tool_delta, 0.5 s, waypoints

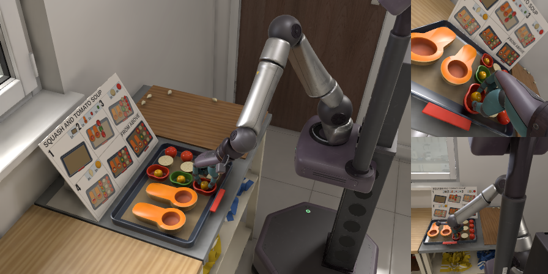R 11 1037 1045, 1 100 0, -91 0 41, 12, tips 15 28 125, 15 65 126, 6 44 71, -10 41 63, -21 40 57. Base. Camera 1080, 1 63 78, 100 -1 0

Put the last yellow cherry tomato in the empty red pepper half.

R500500508500500500499t500499500i500501500m500500500r500500499l500500501 B500500500
